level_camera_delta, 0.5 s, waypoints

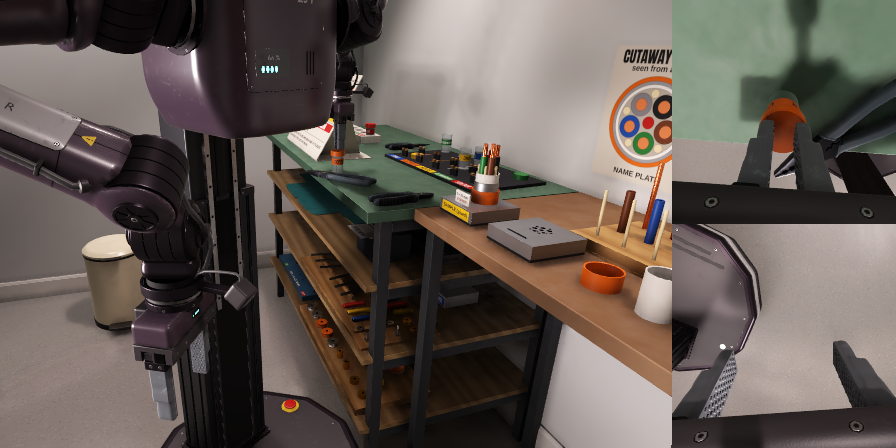R -182 395 473, 0 100 0, -18 0 -98, 75. L 14 253 1332, 0 100 0, 33 0 -94, 15. Base. Camera 1187, 1 35 94, 100 -2 0

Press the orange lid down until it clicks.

R500500500500500500500 L499505500500500500497 B500500500
